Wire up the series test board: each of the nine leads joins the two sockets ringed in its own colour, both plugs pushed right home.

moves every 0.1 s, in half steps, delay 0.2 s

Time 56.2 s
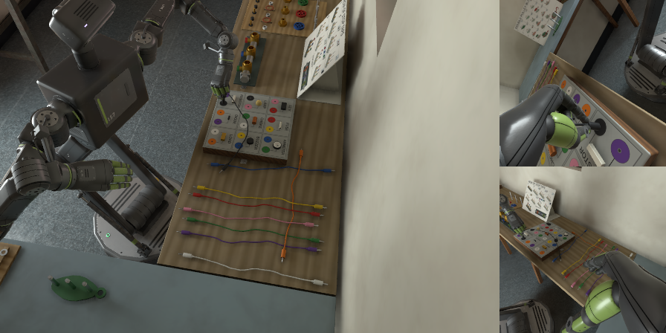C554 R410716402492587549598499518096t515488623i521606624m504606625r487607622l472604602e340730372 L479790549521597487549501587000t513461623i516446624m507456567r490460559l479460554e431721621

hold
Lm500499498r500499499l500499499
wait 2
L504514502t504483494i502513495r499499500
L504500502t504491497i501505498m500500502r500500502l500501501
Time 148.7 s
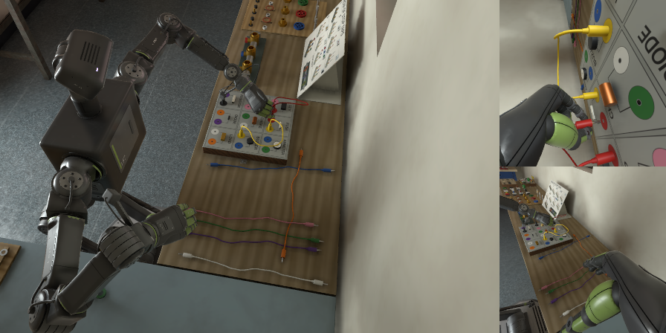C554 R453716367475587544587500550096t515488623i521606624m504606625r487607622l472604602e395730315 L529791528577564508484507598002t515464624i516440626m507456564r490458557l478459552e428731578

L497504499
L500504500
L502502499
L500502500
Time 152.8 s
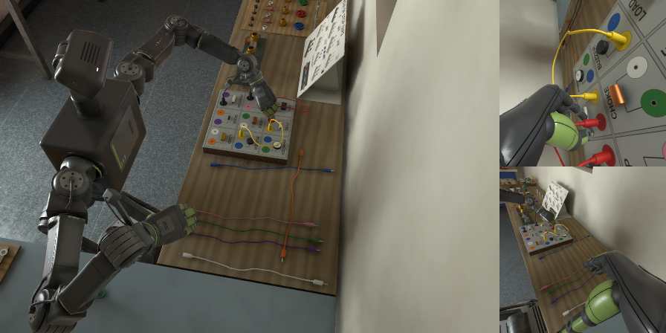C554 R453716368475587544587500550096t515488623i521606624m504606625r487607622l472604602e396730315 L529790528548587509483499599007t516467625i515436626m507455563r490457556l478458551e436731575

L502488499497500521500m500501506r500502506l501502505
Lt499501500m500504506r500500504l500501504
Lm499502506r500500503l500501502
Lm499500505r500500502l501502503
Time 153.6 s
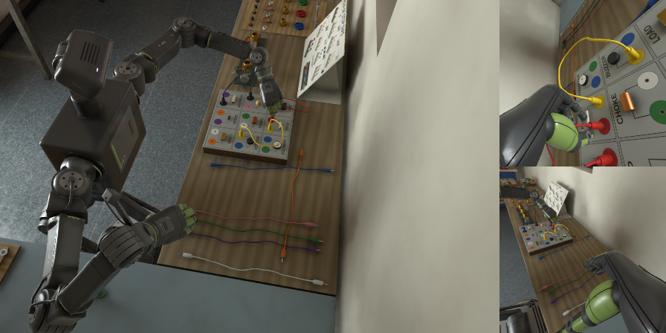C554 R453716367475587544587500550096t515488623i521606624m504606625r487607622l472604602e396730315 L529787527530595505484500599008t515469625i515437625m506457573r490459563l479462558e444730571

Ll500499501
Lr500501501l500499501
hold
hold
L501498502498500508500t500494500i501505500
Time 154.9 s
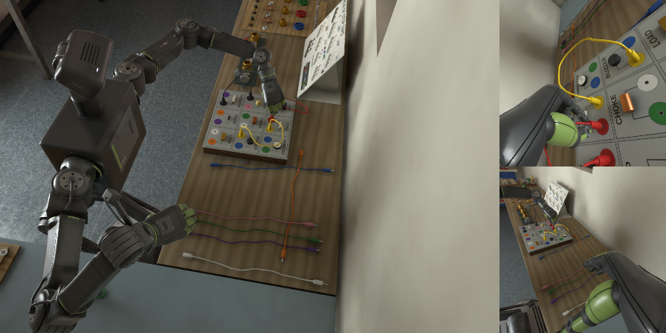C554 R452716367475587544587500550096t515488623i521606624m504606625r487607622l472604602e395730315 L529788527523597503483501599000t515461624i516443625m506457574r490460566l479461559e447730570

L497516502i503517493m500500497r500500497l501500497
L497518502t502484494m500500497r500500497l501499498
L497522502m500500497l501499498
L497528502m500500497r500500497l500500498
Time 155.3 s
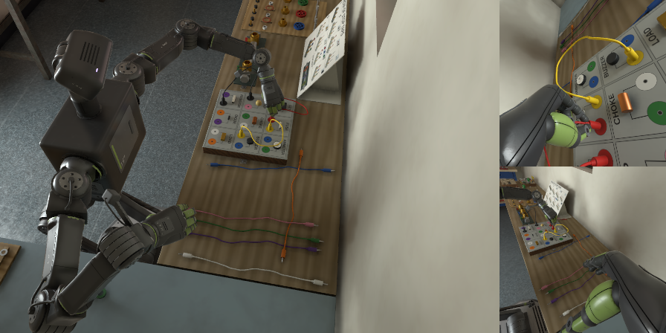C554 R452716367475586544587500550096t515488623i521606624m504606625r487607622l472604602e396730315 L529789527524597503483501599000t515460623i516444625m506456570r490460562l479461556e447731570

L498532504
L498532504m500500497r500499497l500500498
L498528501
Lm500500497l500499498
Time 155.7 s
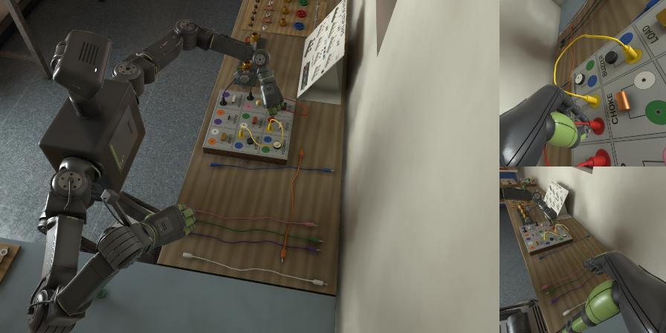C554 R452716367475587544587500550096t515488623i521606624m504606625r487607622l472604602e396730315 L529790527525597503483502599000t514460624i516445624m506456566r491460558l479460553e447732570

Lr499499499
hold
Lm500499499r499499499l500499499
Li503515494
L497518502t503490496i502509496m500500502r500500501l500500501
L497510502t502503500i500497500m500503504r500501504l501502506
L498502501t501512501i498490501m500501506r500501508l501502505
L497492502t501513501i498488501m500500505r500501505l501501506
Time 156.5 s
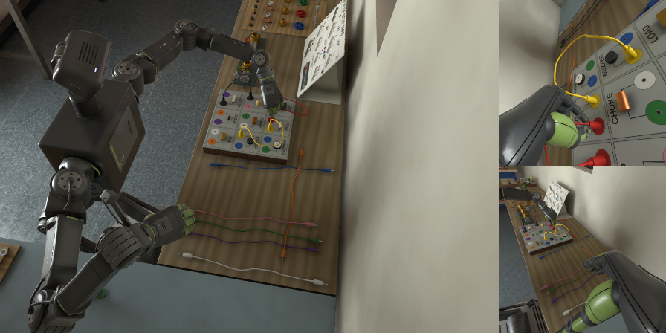C554 R452716367475587544587500550096t515488623i521606624m504606625r487607622l472604602e396730315 L529790527525597503483501599000t514461624i517445624m507455564r490458556l478459551e447732570

L489478498t501512500i498489501m500500503
L478462495500500500500t500504500i499496500m500500502r500500502l500500502
L473446491499502506500i500500501m500500502l500500501
L475432487499504513500t500499500i500502500m500500502r500500502
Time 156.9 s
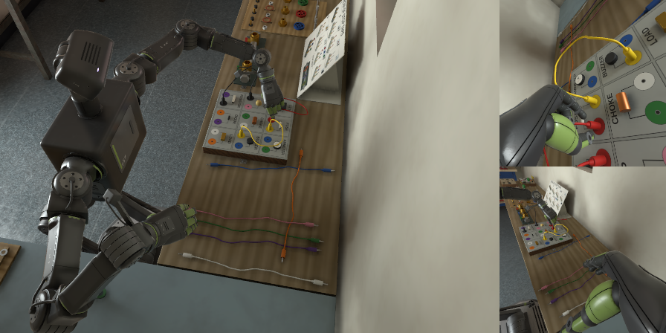C554 R453716368475586544587500550096t515488623i521606624m504606625r487607622l472604602e396730315 L528789527523597503484501599013t515473624i515433625m507457570r490460563l479461558e446731570

L480418484499504517500t500499500m500500502
L483406480497504518500t500499500m499500502r500500501e519474488
Re500500500 L477404472498506520500e521470484
L472412459498506520500m500499501
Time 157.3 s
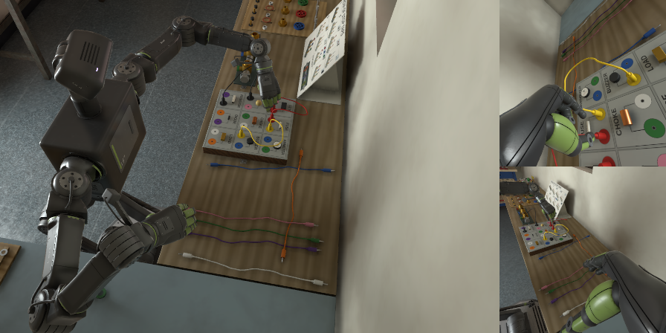C554 R453716368475587544587500550096t515488623i521606624m504606625r487607622l472604602e396730315 L523775525516599502486500599014t515474624i515433625m507457572r490460565l479461559e445728571

L459440439499506522500m500499501
L449468423498506520500
L445496417497506521500
L444512415497506521500
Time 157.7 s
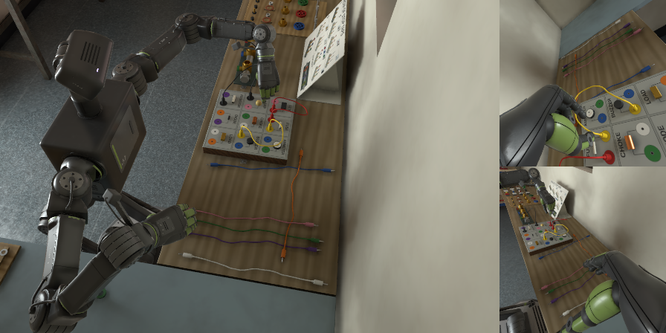C554 R453716367475587544587500550096t515488623i521606624m504606625r487607622l472604602e396730315 L516757515501600500490500599013t515473624i515433625m506457574r490460566l479461559e450723567

L445524417498506520500e521500484
Re500500500 L446530418498506520500e525500480
L447536420498506520500
L447540420499506522500
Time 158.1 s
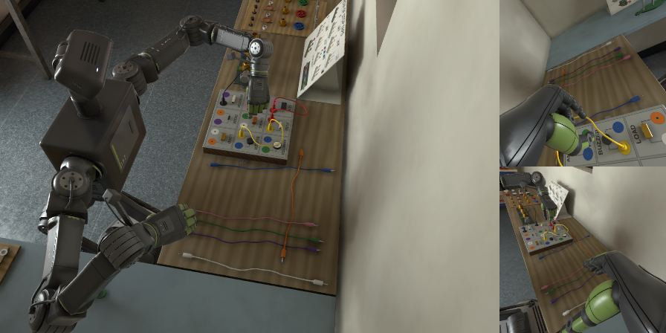C554 R453716367475586544587500550096t515488623i521606624m504606625r487607622l472604602e395729315 L504759496485599499495500600014t515473624i515433625m506456574r490460566l479461559e454723564

L447542420499506522500
L448544422498506520500
L448544422500506519500e536516460
L448546422500506519500e538514455
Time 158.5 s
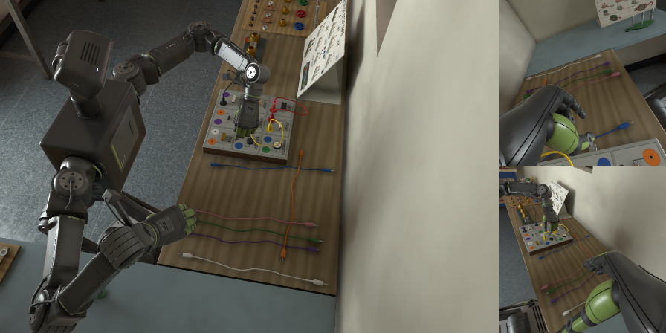C554 R453716367475587544587500550096t515488623i521606624m504606625r487607622l472604602e396730315 L492768478469595500500500600014t515473624i515433625m506456574r490460566l479461559e462725558

L447546424500506519500
L449546426501504521500
L447546424501504521500
L449548426500506519500
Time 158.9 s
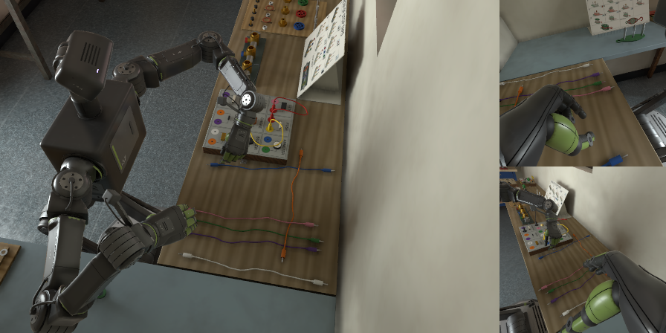C554 R453717367475587544587500550096t515488623i521606624m504606625r487607622l472604602e396730315 L481778460455589502505500600014t515473624i515433625m506456574r490460566l479461559e470730548

L448548429500506519500e527536434
L448546433500504519500e522534434
L454542442501504516500
L460538452501504513500
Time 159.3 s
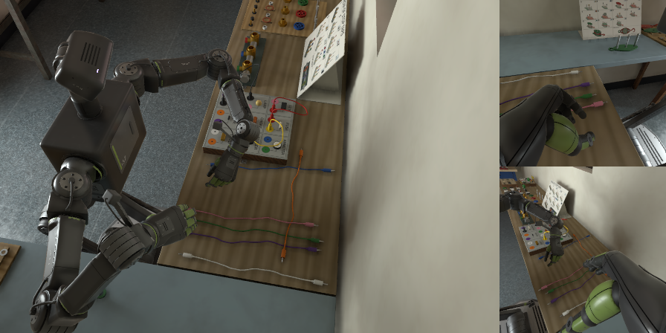C554 R453716367475586544587500550096t515488623i521606624m504606625r487607622l472604602e395730315 L468790441440580506509500600014t515473624i515433625m506456574r490460566l479461559e479740530

L465532460500504512500
L469528470501502509500
L474522478500502507500
L481514486
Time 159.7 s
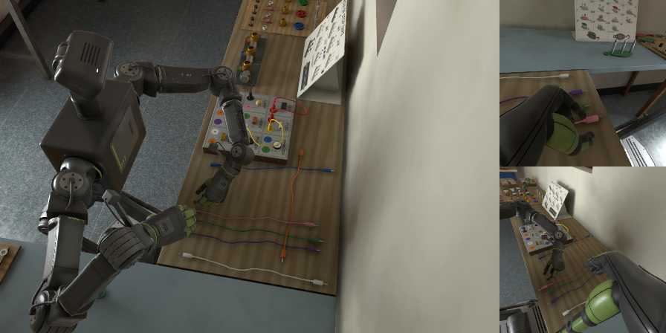C554 R453717367475586544587500550096t515488623i521606624m504606625r487607622l472604602e396730315 L460798431432573509513500599014t515473624i515433625m506456574r490460566l479461559e480748520

L490506492499500503500
hold
hold
hold
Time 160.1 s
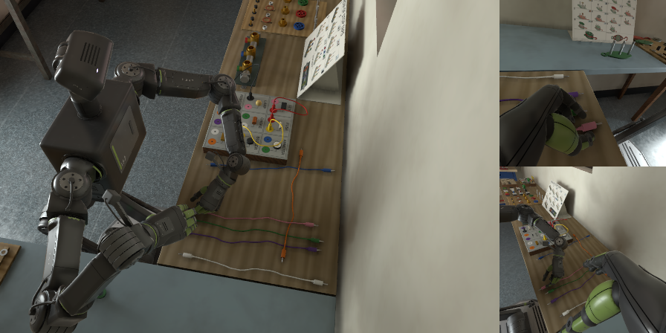C554 R453717367475586544587500550096t515488623i521606624m504606625r487607622l472604602e396730315 L457801427430571510514500599014t515473624i515433625m506456574r490460566l479461559e480750517

hold
hold
L500498504
hold
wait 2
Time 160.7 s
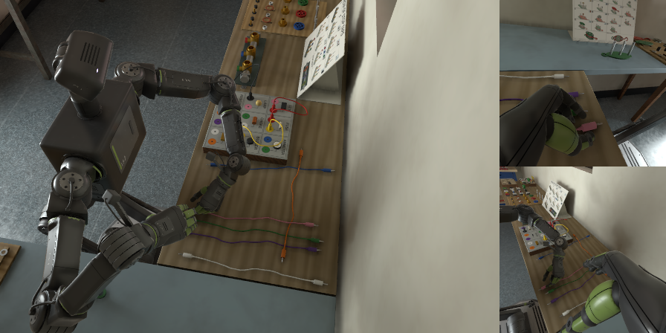C554 R453717367475586544587500550096t515488623i521606624m504606625r487607622l472604602e396730315 L457801428430571509513500599014t515473624i515433625m506456574r490460566l479461559e480750517

L491506501
L486514500
L483520499501500497500
L486522500
L491518501
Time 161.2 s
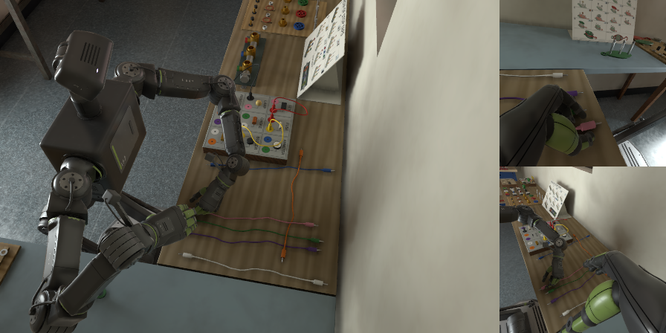C554 R453717367475586544587500550096t515488623i521606624m504606625r487607622l472604602e396730315 L455803427430570509513500599014t515473624i515433625m506456574r490460566l479461559e479751517

L497512502e500502496
L498506501
hold
hold
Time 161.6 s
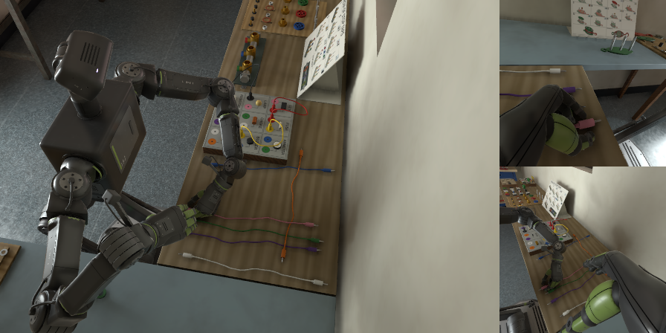C554 R453716367475586544587500550096t515488623i521606624m504606625r487607622l472604602e396730315 L454807427430571510513500599013t516473624i515434625m506456574r490460566l479461559e479753516

hold
L497502502t499495500i500504500
L496502500498500501500
L496502500t499495500i500504500
L496502500t499495500i500504500
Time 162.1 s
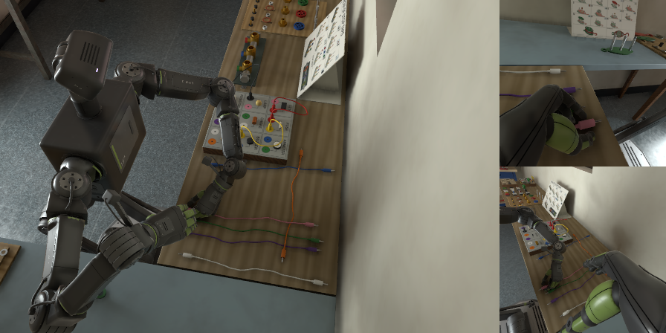C554 R453717367475586544587500550096t515488623i521606624m504606625r487607622l472604602e396730315 L454807427430571509513500599011t516472625i515435625m506456574r490460566l479461559e479753516

Lt498495500i500504500
Lt498494499i500505500
Lt498494499i500505500
Lt498496500i500506500
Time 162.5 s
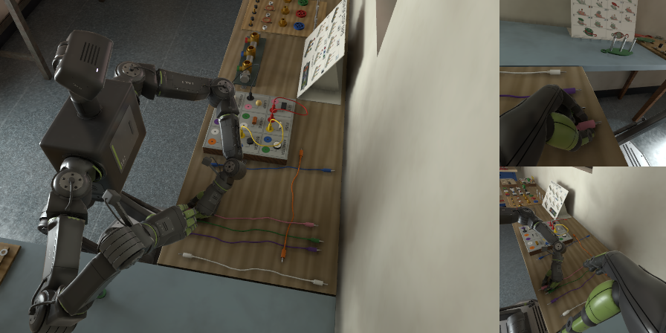C554 R453717367475586544587500550096t515488623i521606624m504606625r487607622l472604602e396730315 L453807426430571509513501599005t517468625i516439626m506456574r490460566l479461559e479753516

L496498505t499496499i501505499
L496496505t500491497i502508497m500500497r500500498l500500498
L498490504t500488496i502512495r500500497
L499484503t501492497i501507497m500500497r500500497l501500497
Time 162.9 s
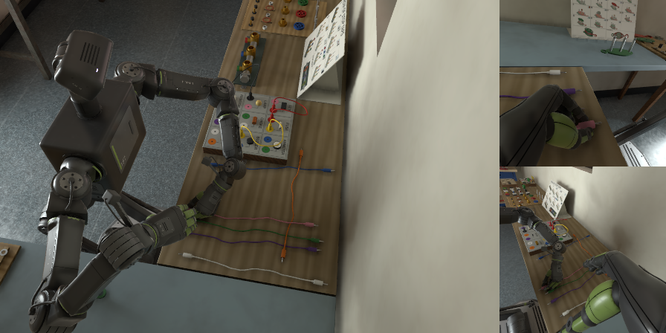C554 R453717367475586544587500550096t515488623i521606624m504606625r487607622l472604602e396730315 L453807426430571509513501599002t516466625i516441626m506456574r490460566l479461559e479753516

L498476501t500495498i500504498m500500497r500500497
L498474501t501495498m500500497r500500497l501499498
L499482503m500500497r500499498l500499498
Lt501495499m500500497r500499498
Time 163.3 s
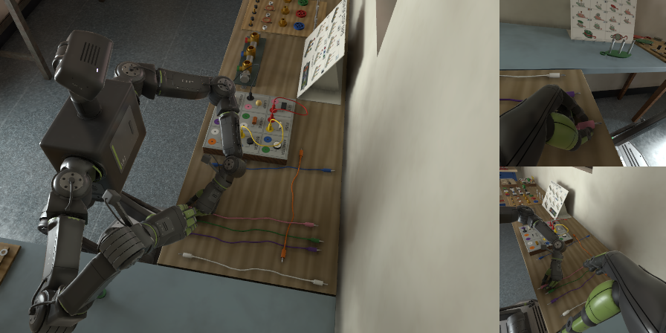C554 R453717367475586544587500550096t515488623i521606624m504606625r487607622l472604602e396730315 L453803426430571509513500599002t515466624i516441625m506456570r490460562l479461556e479752517

hold
hold
L498480501t501493498i501507498r500499499l500500499
L497460502500498500500t501492498m500500499r500499498
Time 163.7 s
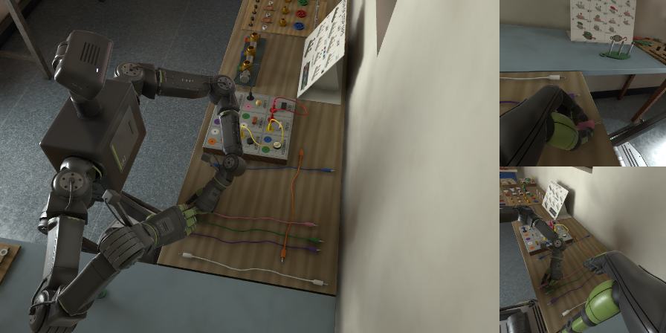C554 R453717367475586544587500550096t515488623i521606624m504606625r487607622l472604602e396730315 L453802427430571509513500599002t516466624i516441625m506456567r490459560l479460554e480751517

L495442503501494502500m500500498l500499498e507464515
L493430504500490504500r500499498e507456519
L492414505500486504500
L487402506500484507500
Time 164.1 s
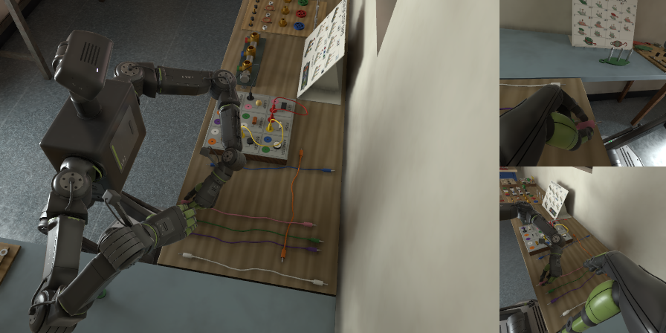C554 R453717367475586544587500550096t515488623i521606624m504606625r487607622l472604602e396730315 L453792427429570507510500599002t516465624i516441625m506456566r490458558l478459553e480746519

L485398507500484507500
L485394507500484507500e497442533
L484394505500482507500e495440527
L485396507500482507500t502493498m500499499e491444527
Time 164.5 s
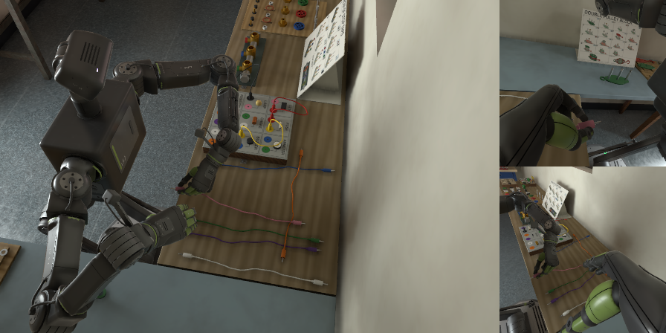C554 R453717367475586544587500550096t515488623i521606624m504606625r487607622l472604602e396730315 L450771427426567498498500600002t516465624i516441625m506456565r490457557l478459552e481736526

L487398513498484508500e487448532
L490396518498484508500e483446532
L495400529500484507500
L502406541500484507500
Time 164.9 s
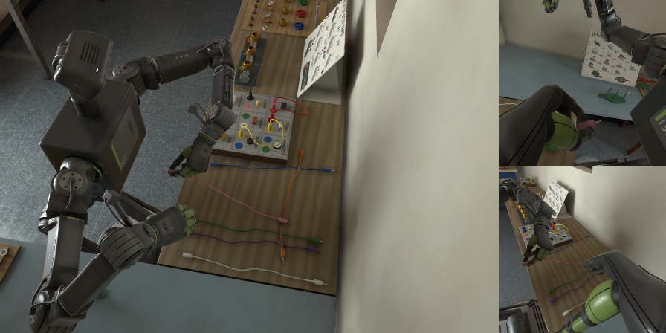C554 R453716367475586544587500550096t515488623i521606624m504606625r487607622l472604602e396730315 L447748428423563488485500599002t517465624i516441625m506455564r490457557l478459552e478723533

L517426560498484508500
L531452575499486506500t500492497i501508497e458514572
L539476584502492489500t500490497i501510497m500500499l500500499
L541494588507496474500t501488496i502511496r499499499
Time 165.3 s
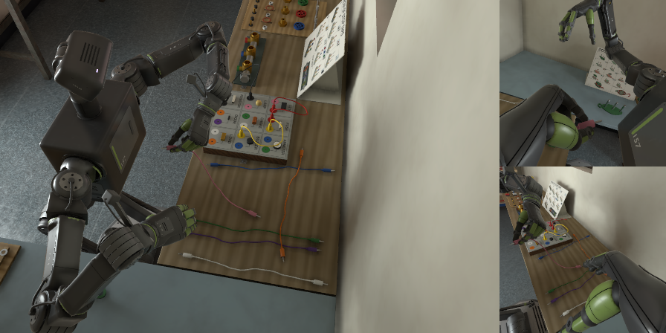C554 R452717367475586544587500550096t515488623i521606624m504606625r487607622l472604602e396730315 L449730438422559477472500596002t517465624i516441625m506455564r490457557l478459552e471715545

L541504588510500468500t501486496i502513496
L544508588513500464500t501485495i502514495
L544512588511500462500t502483494i503516494m500500499
L544514588511500462500
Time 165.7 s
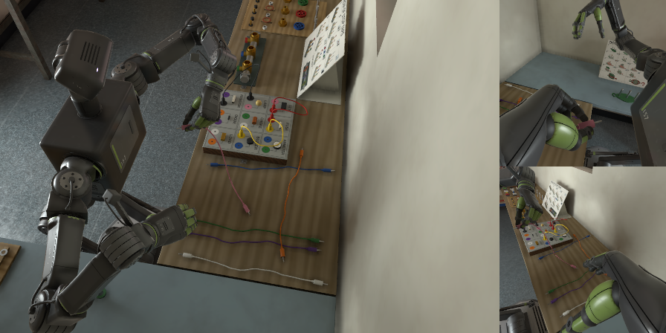C554 R453717367475586544587500550096t515488623i521606624m504606625r487607622l472604602e395730315 L459729458435573479469500595001t517465624i516442625m506455563r489457556l478459551e461717558

L544518588513502464500e452502537
L541520588513500464500t501484494
L540520586511500465500
L540522586511500465500
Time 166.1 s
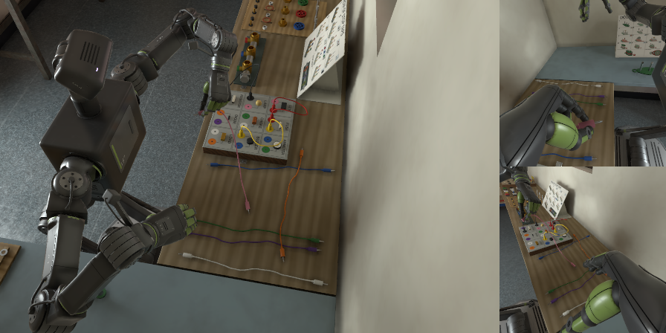C554 R453716367475586544587500550096t515488623i521606624m504606625r487607622l472604602e395730315 L469734477458590486468500595001t517464624i516442625m506455563r489457556l478459551e450718567

L540526586513500464500t502487496i502514495
L540528586513500464500t501489496i501512495
L539530584513498464500t502487496i502514495
L538532583511498465500t501492497i501509497
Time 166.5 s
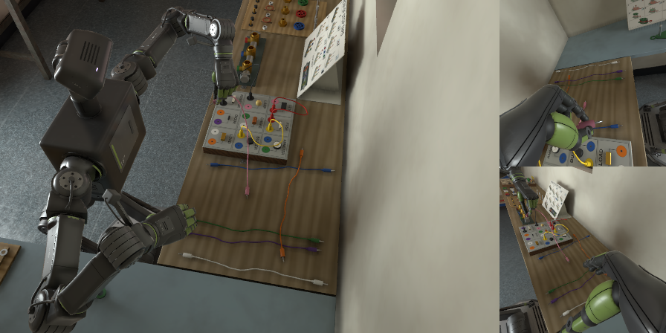C554 R453716367475586544587500550096t515488623i521606624m504606625r487607622l472604602e395730315 L480741499487599495468501595001t517464624i516442625m506455563r489457556l478459551e435722576

L537536581512500466500t501490497i501510497
L539542580513500464500t500493498i500507498
L537546578513500464500i501507498
Re501500502 L535550577513500464500t501492498i501508497e435518510
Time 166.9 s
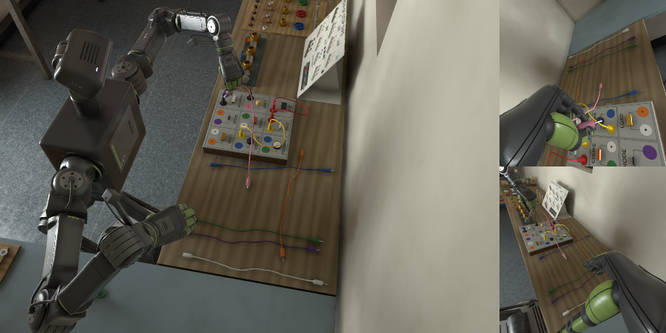C554 R452716367475586544587500550096t515488623i521606624m504606625r487607622l472604602e395730315 L489748515510599502467501594002t517465624i516442625m506455562r489457556l478459551e424725579

L533556571513498464500t501490497i501510496e437516505
L531562568511498465500t501492497i501508497e440512502
L527570561511500465500t501490497i501509497e445508499
L523576552512500466500t502488496i502511496e454506498
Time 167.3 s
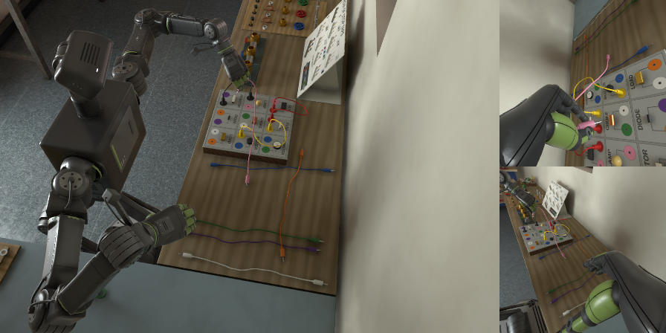C554 R452716368475587544587500550096t515488623i521606624m504606625r487607622l472604602e395730315 L497760532537592512467501594002t517465624i516442625m506455562r489457556l478459551e410728581

L516574537511500469500t502487496i502513496e461506498
L511570524509500473500t502485495i503514495
L507560515507500477500t502484494i503516494
L503552508504500481500
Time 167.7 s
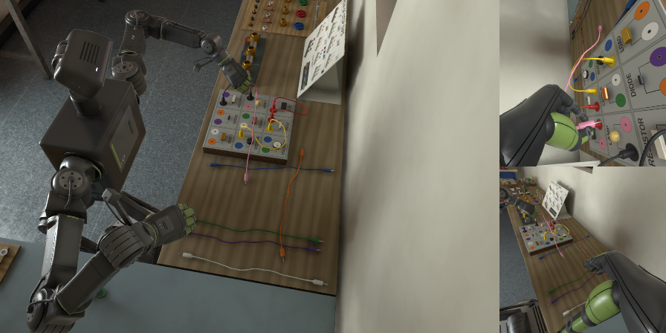C554 R452716368475587544587500550096t515488623i521606624m504606625r487607622l472604602e395729315 L503776543557580519467501594001t517465624i516442625m506455562r489457556l478459551e400729581

L499540503505500485500t501486496i501514495
L498528501504500491500t501492498i501509497
L499514498501500494500t501493499i501507498
Lt501493498i501507498m500500501
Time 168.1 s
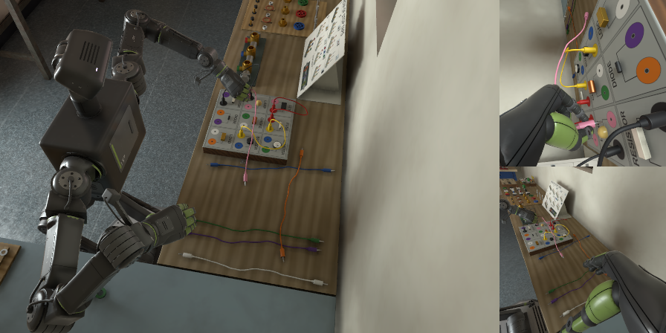C554 R452716368475587544587500550096t515488623i521606624m504606625r487607622l472604602e395729315 L504786545567570523467502594001t517465624i516442625m506455562r489457556l478459551e398729581

hold
L500498500
hold
L500500500
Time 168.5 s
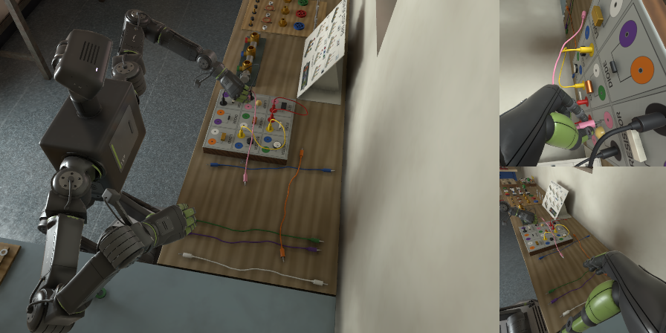C554 R452716368475587544587500550096t515488623i521606624m504606625r487607622l472604602e395729315 L504788545568569523467502594002t517465624i516442626m507455563r489457556l478459551e398729581

L499506498503500498500t501494498i501507498r500501501l501500501
L498512497506500494500i501506498m500501501
L498512497506500494500
L499510498m500500502r500500501
L500508500t500495498l500500501
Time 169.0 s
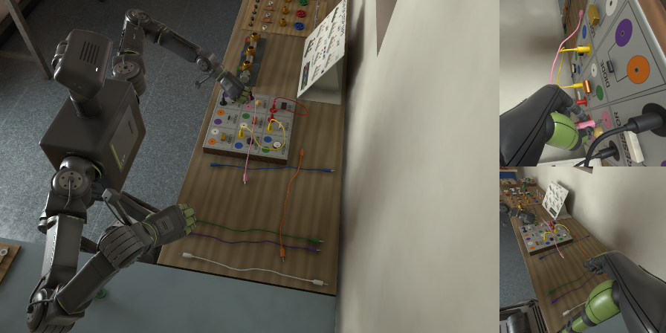C554 R452716368475587544587500550096t515488623i521606624m504606625r487607622l472604602e395729315 L504789545570567524467500594002t517465624i516442626m507455563r490458557l478459552e399729581

L500508500m500500501
hold
L502502499
L502502499
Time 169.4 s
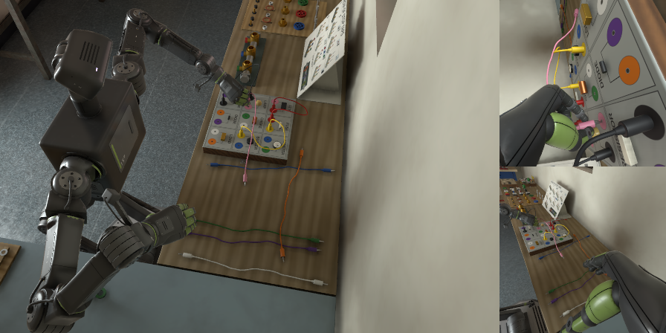C554 R452716368475587544587500550096t515488623i521606624m504606625r487607622l472604602e395729315 L504791544570566525467500594002t517466624i516442625m507455565r490458558l478459553e400729581

L502502499
L501502502
L497502502
L496502500
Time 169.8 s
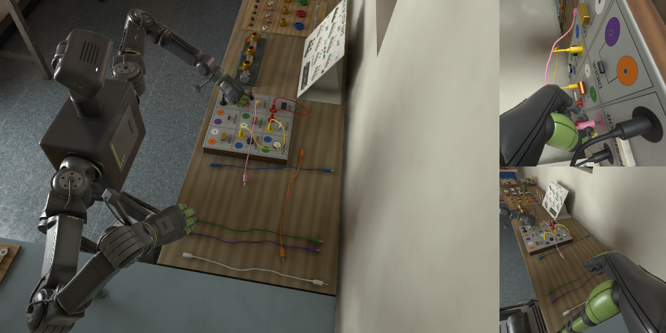C554 R452716368475587544587500550096t515488623i521606624m504606625r487607622l472604602e395729315 L504792544570566525467499594002t517466624i516442625m507456565r490458558l478459553e400729581

L497502499
L499502498
Lt501494499m500500501r500501501l501501501
L502502499t501493499i501507498l501501500
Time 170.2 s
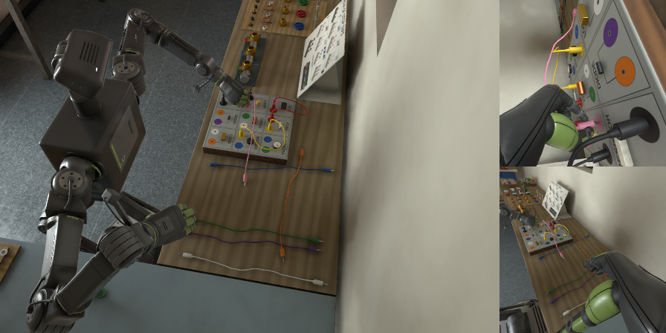C554 R452716367475587544587500550096t515488623i521606624m504606625r487607622l472604602e395729315 L504792544571566525467500594002t517466624i516442625m507456565r490458558l478459553e400729581

L501502502t501491498i501508497m500500499r500500499l501500499
Lt502490497i501509497m500500498r500499498l500499498
Lt502489497i501511497r500499498
Lt502488496i502512496m500499498
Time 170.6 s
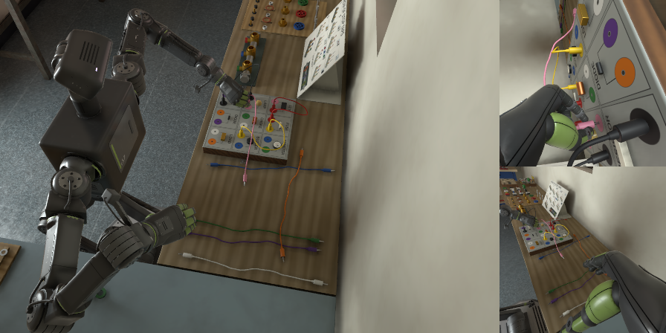C554 R452716367475587544587500550096t515488623i521606624m504606625r487607622l472604602e395729315 L504793544571566525467500594001t516465624i516442625m507456566r490458559l479459553e400729581

Lr500499499
hold
hold
L501502502503500501500
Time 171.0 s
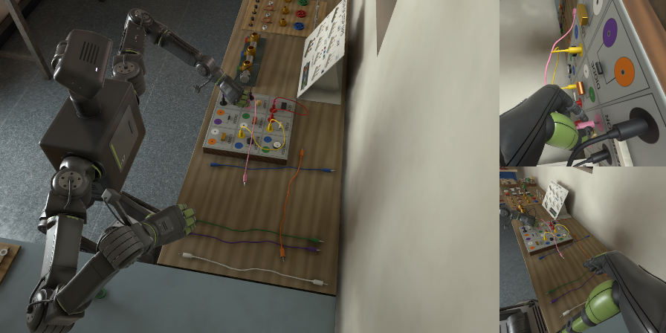C554 R452716367475587544587500550096t515488623i521606624m504606625r487607622l472604602e395729315 L504793544571566525467500594001t516465624i516442625m507455563r490457556l478459551e400729581

L501504502
L499506503
hold
hold
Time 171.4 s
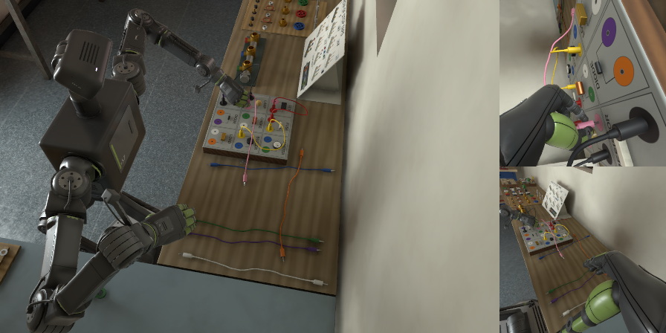C554 R452716367475587544587500550096t515488623i521606624m504606625r487607622l472604602e395729315 L504793544571566526467499594001t516465624i516442625m507455563r490457556l478459551e400729581

hold
hold
hold
hold
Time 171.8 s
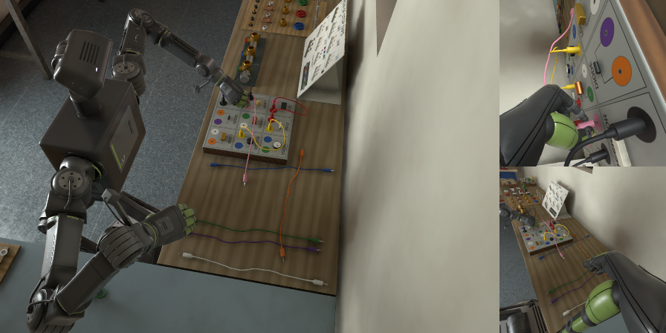C554 R452716367475587544587500550096t515488623i521606624m504606625r487607622l472604602e395729315 L504793545571566526467499594001t517465624i516442625m507455563r490457556l478459551e400729581

hold
L504494502495498515500t501493498i501507498e510500501
L508488505488498529500t500499500i500501500
L509482504486500535500t500502500i500498500
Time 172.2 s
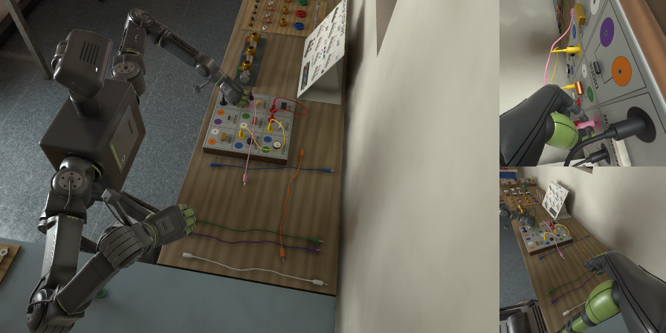C554 R452716367475587544587500550096t515488623i521606624m504606625r487607622l472604602e395729315 L504793545569567526466498594001t517465624i516442625m507455563r490457556l478459551e400729581

L508478502486500535500t499504500i500497500
L508476502486500535500
L508476502487500536500
L509478504487500536500m500500502r500501502l500500501
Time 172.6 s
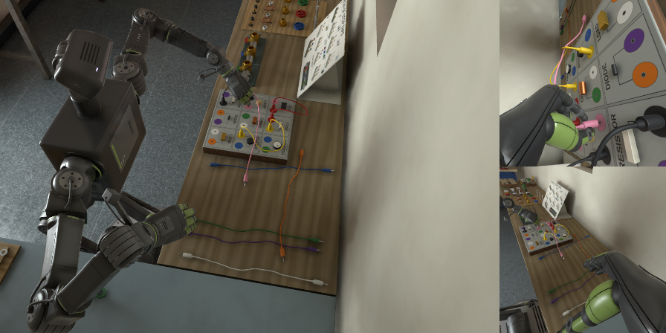C554 R452716368475587544587500550096t515488623i521606624m504606625r487607622l472604602e395729315 L505791545549585518466500594006t517468624i516439626m507455563r490457556l478459551e406729581

L508484502486500535500t499500500i500499500m500502504r500502504
L504490500492500521500m500502507r500502506l501502505
L502496499498500508500t498500500m500500505r500500504l500501503
Lm500500504r500500503
